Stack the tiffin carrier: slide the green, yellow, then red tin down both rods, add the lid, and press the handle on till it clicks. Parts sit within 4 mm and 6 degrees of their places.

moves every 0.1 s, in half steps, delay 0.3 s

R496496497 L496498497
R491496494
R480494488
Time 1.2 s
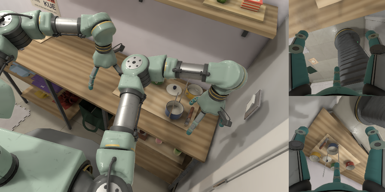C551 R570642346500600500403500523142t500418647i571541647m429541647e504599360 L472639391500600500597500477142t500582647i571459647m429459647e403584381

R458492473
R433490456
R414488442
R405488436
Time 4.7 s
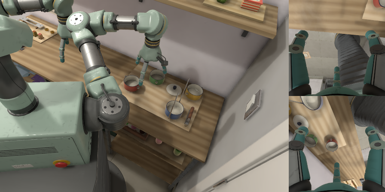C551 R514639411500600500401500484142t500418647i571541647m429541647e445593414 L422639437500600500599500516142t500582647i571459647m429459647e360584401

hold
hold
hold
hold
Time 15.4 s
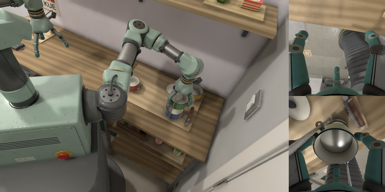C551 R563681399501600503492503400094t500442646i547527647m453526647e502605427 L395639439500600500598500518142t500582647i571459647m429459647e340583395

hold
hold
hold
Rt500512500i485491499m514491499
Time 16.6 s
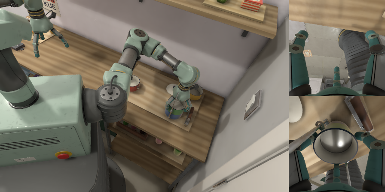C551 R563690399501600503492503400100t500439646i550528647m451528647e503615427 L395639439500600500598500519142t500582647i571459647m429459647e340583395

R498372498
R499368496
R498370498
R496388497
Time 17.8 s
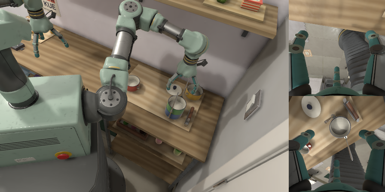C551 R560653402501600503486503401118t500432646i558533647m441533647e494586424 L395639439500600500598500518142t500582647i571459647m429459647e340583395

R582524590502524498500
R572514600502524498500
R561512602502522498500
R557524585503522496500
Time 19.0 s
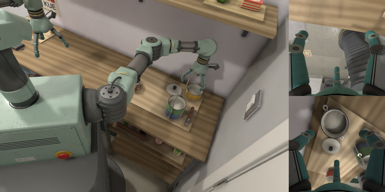C551 R594682435504600502445504417119t500432646i558533647m441533647e524625420 L395639439500600500598500519142t500582647i571459647m429459647e340583395

hold
hold
hold
hold
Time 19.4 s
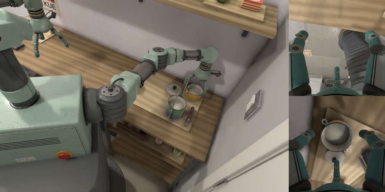C551 R599690436504600503439505421119t500432646i558533647m441533647e528629417 L395639439500600500598500519142t500582647i571459647m429459647e340583395

hold
R498508498
R500522498t500506501i497498500m503499500
R500542498500500498500t500507501i496498500m504498500
R500554498t500506500
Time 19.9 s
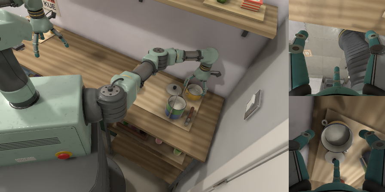C551 R599690436504600503439505421119t500432646i558533647m441533647e528630417 L395639439500600500598500519142t500582647i571459647m429459647e340583395

R498552498t500502500i496498500m504498500
R496542497m504498500
R496522497t500501500
R496508497t500499500i498499500
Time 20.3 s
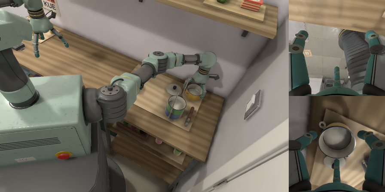C551 R599699436505600503439505421108t500439647i554531647m445531647e529635415 L395639439500600500598500519142t500582647i571459647m429459647e340583395

Rt500506500i490494500m509495500
Rt500503500i496498500m504498500
Rt500504500i496498500m504498500
Rt500501500i496498500m504498500
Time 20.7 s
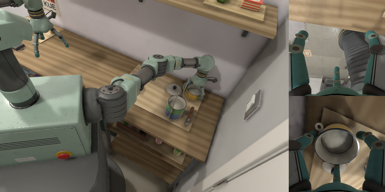C551 R599702436505600503439505421105t500439647i552530647m448530647e529637415 L395639439500600500598500519142t500582647i571459647m429459647e340583395

Rt500508500i487493499m512493499
Rt500514500i480488498m520489498
Rt500516499i478487497m522488497
R498494498
R498484498
R495472497
R482456500502498500500
R460444506502496500500
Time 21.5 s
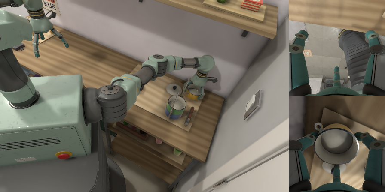C551 R599702436505600503439505421094t500443647i547527647m453527647e529637415 L395639439500600500598500519142t500582647i571459647m429459647e340583395

R432438515500492500500
R406436520500488500500
R387438524500486500500
R381440523500486500500
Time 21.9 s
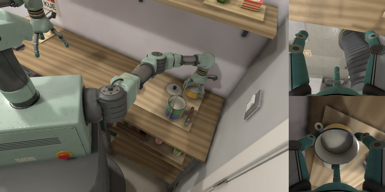C551 R596695437505600504440506420094t500443647i547528647m453527647e522632419 L395639439500600500598500519142t500582647i571459647m429459647e340583395

R378440519498486500500
R380438511498486500500
R380436497500486502500
R384436479500486502500
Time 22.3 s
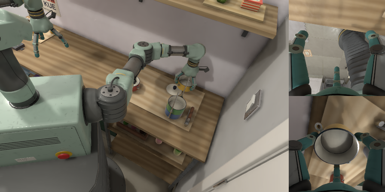C551 R577685442505600504447506415094t500443647i547528647m453527647e503625427 L395639439500600500598500519142t500582647i571459647m429459647e340583395

R391440454500486502500
R399442433498486502500
R411446413498486502500
R422444401498486502500
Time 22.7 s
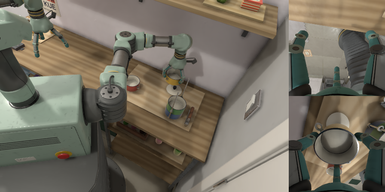C551 R560676442505600505453506412094t500443647i547528647m453527647e487618429 L395639439500600500598500518142t500582647i571459647m429459647e340583395

R435438395500486500500
R447428398500486500500
R463412407500486500500
R484398417498484502500
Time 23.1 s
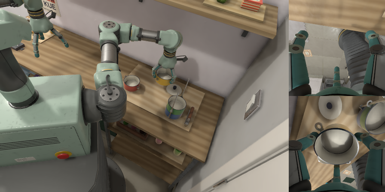C551 R543667430504600505461506408094t500443647i547528647m453527647e471607428 L395639439500600500598500518142t500582647i571459647m429459647e340583395

R516392432498484502500i480486497m521489497
R546398442498484502500
R579416451498484500500e584418480
R601436455498486500500e603438484
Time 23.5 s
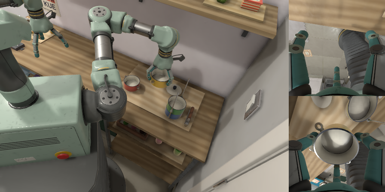C551 R536651413504600506470506405094t500443647i547528647m453527647e466585422 L395639439500600500598500519142t500582647i571459647m429459647e340583395

R609462456500486500500e613458488
R604480461500488500500
R580494469
R553500478500494498500
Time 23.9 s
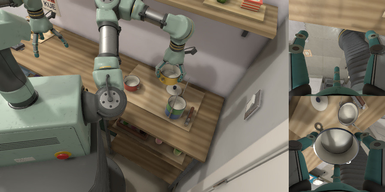C551 R546639405503600505478506403094t500443647i547527647m453527647e477574419 L395639439500600500598500519142t500582647i571459647m429459647e340583395

R525500485
hold
hold
R498498498
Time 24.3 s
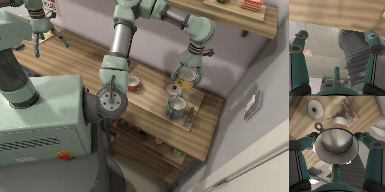C551 R562637399502600505484505401094t500443647i547527647m453527647e495570417 L395639439500600500598500518142t500582647i571459647m429459647e340583395

hold
hold
R501508496
R499524496
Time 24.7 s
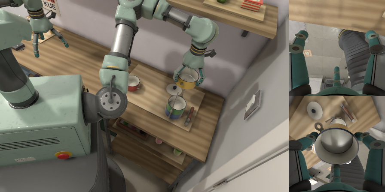C551 R563637399503600505484506401094t500443647i547527647m453527647e495570417 L395639439500600500598500519142t500582647i571459647m429459647e340583395

R499548496
R498562498
R500560498
R498550498
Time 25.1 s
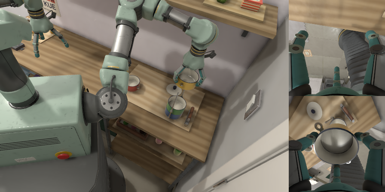C551 R563639399503600505484506401094t500443647i547527647m453527647e496571417 L395639439500600500598500518142t500582647i571459647m429459647e340583395

R499536496
R497534495
R499548496
R498570498
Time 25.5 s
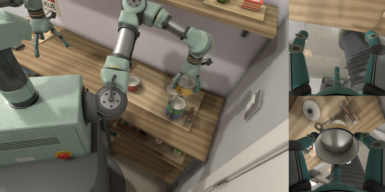C551 R563650399503600505484506401094t500443647i547527647m453527647e498579421 L395639439500600500598500518142t500582647i571459647m429459647e340583395

R500594498
R498604498
R499596496
R496574497
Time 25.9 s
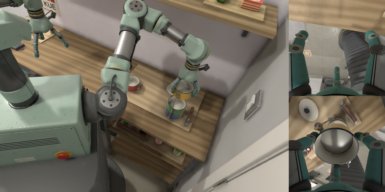C551 R563660399503600505484506401094t500443647i547527647m453527647e500587424 L395639439500600500598500519142t500582647i571459647m429459647e340583395

R496550497
R496530497
R498514498
hold
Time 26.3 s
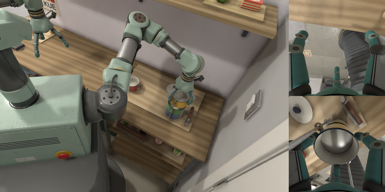C551 R563675399503600505484505401094t500443647i548527647m453527647e502597426 L395639439500600500598500518142t500582647i571459647m429459647e340583395

hold
hold
Re498482498
Re511450488
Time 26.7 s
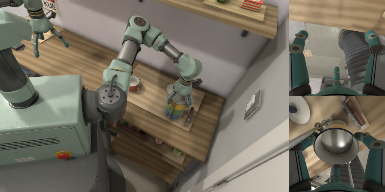C551 R563679399503600505484506401094t500442647i548527647m453527646e502600426 L395639439500600500598500519142t500582647i571459647m429459647e340583395

Re518422479
Re526412471
Re529412465
Re534416460
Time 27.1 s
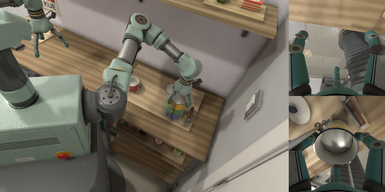C551 R563679399503600505484506401094t500442647i548527647m453527646e504593425 L395639439500600500598500519142t500582647i571459647m429459647e340583395

R498498498e537420456
Ri479488497m519488497e542424451
Re545430448
Rt500512500i484491499m515491499e543440447
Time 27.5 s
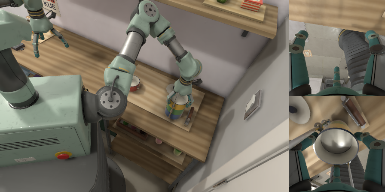C551 R563679399503600505484506401094t500442647i548527647m453527646e510578418 L395639439500600500598500519142t500582647i571459647m429459647e340583395

Rt500504500i495497500m505497500e530460463
R498496498t500499500i501500500m500501500
Rt500498500i502501500m498501500
R498494498t500497500i503501500m498502500
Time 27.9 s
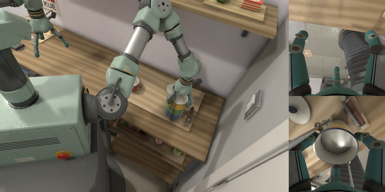C551 R563679399503600505484506401095t500442647i548527647m453527646e518567408 L395639439500600500598500518142t500582647i571459647m429459647e340583395

R498484498t500496500i503502500m497502500
R499468496t500491500i509506500m490506500
R499440496t500493500i508505500
R498412498t500496500
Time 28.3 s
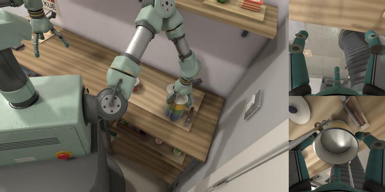C551 R563678399503600505484506401101t500439647i551528647m451528647e518566408 L395639439500600500598500519142t500582647i571459647m429459647e340583395

R498388498
R496378497
R496390499
R491416502498502500500
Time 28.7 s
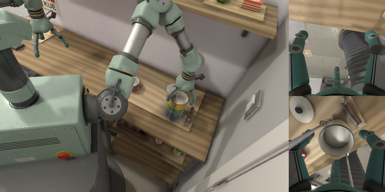C551 R563666399503600505484506401118t500432647i558533647m442533647e512559405 L395639439500600500598500519142t500582647i571459647m429459647e340583395

R479466514
R461512531500504500500
R441546551500510502500
R425556569500514502500
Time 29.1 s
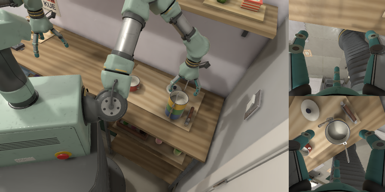C551 R562651400504600505484505401119t500432647i558533647m442534647e503552402 L395639439500600500598500519142t500582647i571459647m429459647e340583395

R415552579498520502500
R408544584500526502500
R403542579500530502500
R398544571499534504500 L499496496
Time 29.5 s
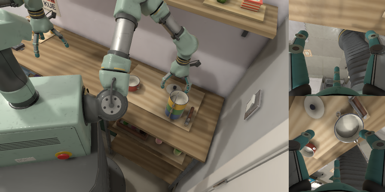C551 R551660411503600504477504403119t500432647i558533647m442534647e492560411 L395639439500600500598500518142t500582647i571459647m429459647e340583395

R394552562499536504500
R393558556499538504500
R395562557499536504500
R398562559499534504500e415566506
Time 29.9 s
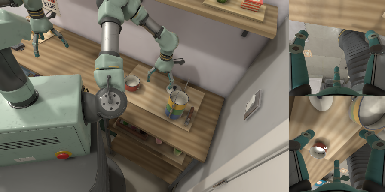C551 R537666423502600503461503408119t500432647i558533647m442534647e478568416 L395639439500600500598500519142t500582647i571459647m429459647e340583395

R400560564501532504500e424564501
R402558562501532504500e429560496
R409554559501530504500e431570497
R416550551499526504500e442564495
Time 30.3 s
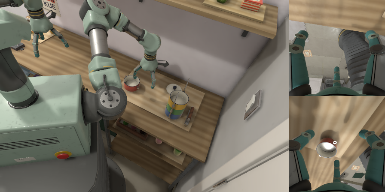C551 R519677433501600501442501418119t500432647i558533647m442534647e461581420 L395639439500600500598500518142t500582647i571459647m429459647e340583395

R435538538500520502500
R455524524502514502500
R477512512
hold
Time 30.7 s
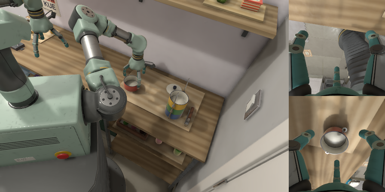C551 R504687443499600501429500429119t500432647i558533647m442534647e449592419 L395639439500600500598500518142t500582647i571459647m429459647e340583395

hold
R500498498500500500500
hold
hold
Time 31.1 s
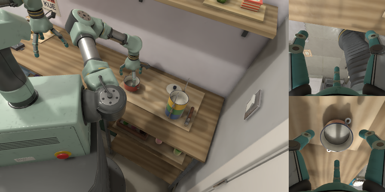C551 R499690446498600502426500433119t500432647i558533647m442534647e445595418 L395639439500600500598500518142t500582647i571459647m429459647e340583395

R501508496
R503522496t500506500i496498500m504498500
R503542496t500507500
R503556496t500506500i496498500m505497500
R500554498t500502500i496498500m504498500
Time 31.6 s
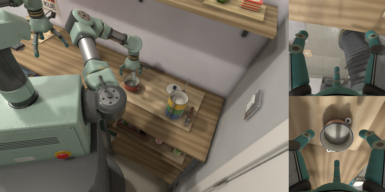C551 R499690446499600501426500433118t500432647i558533647m442534647e445597418 L395639439500600500598500519142t500582647i571459647m429459647e340583395

R501544496i495498500m505497500
R500524498t500501500i495498500m505497500
Rt500502500i495497500m505497500
Rt500503500i496497500m505497500
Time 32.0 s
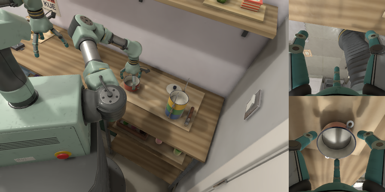C551 R499700446498600501426500433107t500439647i554531647m447531646e446604420 L395639439500600500598500519142t500582647i571459647m429459647e340583395

Rt500504500i496497500m505497500
Rt500501500i499500500m501500500
Rt500505500i492496500m508496500
Rt500512500i484491499m516491499
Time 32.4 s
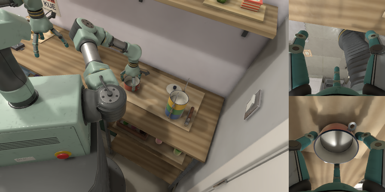C551 R499702446498600501426500433098t500441647i549528646m452528646e446605420 L395639439500600500598500518142t500582647i571459647m429459647e340583395

R500496498t500517499i477487497m522487497
R500484498
R503468495500502500500
R512440482500510500500i479488497
R525420466500520500500e507440493
R541404447500534500500e518428493
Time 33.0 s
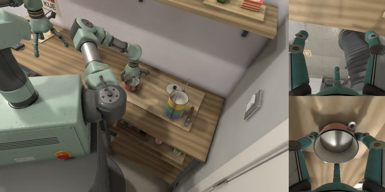C551 R500700446498600501426500433094t500442646i547527647m453527646e446604420 L395639439500600500598500519142t500582647i571459647m429459647e340583395

R556400432500544500500e526424493
R566398423500550500500e532426492
R569400422500550500500e538428491
R567398421500550500500
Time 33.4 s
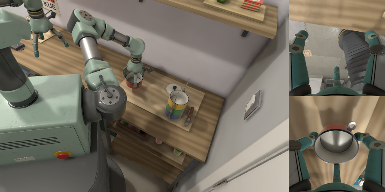C551 R505686439499600502416500446094t500442646i547527647m453527646e448592418 L395639439500600500598500519142t500582647i571459647m429459647e340583395

R567398421498550500500
R565398419498552500500
R567400420498552500500
R570400426500552500500
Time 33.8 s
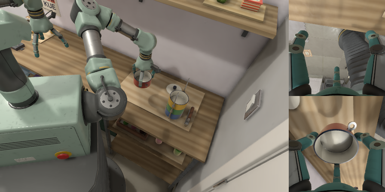C551 R517669426500600502404500473094t500442646i547527647m453527646e455579416 L395639439500600500598500519142t500582647i571459647m429459647e340583395

R574398433500550500500
R582398445500550500500
R593404453500552500500e576450485
R606420458500552500500
